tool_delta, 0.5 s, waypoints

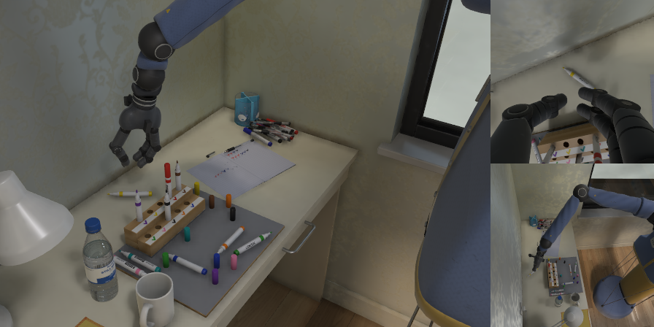R -286 772 1165, -25 97 4, 81 19 56, 16, tips 0 -20 177, 15 19 178, -15 19 178. Base. Camera 922, 2 56 83, 100 -3 0

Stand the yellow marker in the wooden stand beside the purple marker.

R519503568491481416499t500500500i500499500m500499500 B500500500
